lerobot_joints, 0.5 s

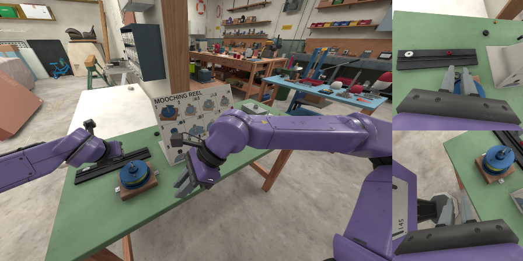R joints 140 53 70 130 122 65 -41, 333 -28 162, -1 58 -81, 100 1 0, 18. L joints 129 54 65 119 54 79 48, 557 185 125, 65 -2 -76, 3 -100 5, 19. Torso joints 612. Base. Camera 135 -22 495, 79 -20 -58, -25 -97 0
{"right_j1.pos": 139.6, "right_j2.pos": 52.6, "right_j3.pos": 70.4, "right_j4.pos": 129.7, "right_j5.pos": 121.8, "right_j6.pos": 64.7, "right_j7.pos": -41.2, "right_grip.pos": 19, "left_j1.pos": 129.4, "left_j2.pos": 53.6, "left_j3.pos": 65.2, "left_j4.pos": 118.6, "left_j5.pos": 54.5, "left_j6.pos": 78.8, "left_j7.pos": 48.5, "left_grip.pos": 20, "t1.pos": 612.5, "forward.pos": 0.0, "left.pos": 0.0, "turn_left.pos": 0.0}

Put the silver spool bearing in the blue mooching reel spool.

{"right_j1.pos": 139.7, "right_j2.pos": 52.4, "right_j3.pos": 70.4, "right_j4.pos": 129.7, "right_j5.pos": 121.8, "right_j6.pos": 64.6, "right_j7.pos": -41.1, "right_grip.pos": 19, "left_j1.pos": 137.1, "left_j2.pos": 47.4, "left_j3.pos": 66.3, "left_j4.pos": 133.0, "left_j5.pos": 43.9, "left_j6.pos": 90.2, "left_j7.pos": 64.5, "left_grip.pos": 10, "t1.pos": 612.5, "forward.pos": 0.0, "left.pos": 0.0, "turn_left.pos": 0.0}
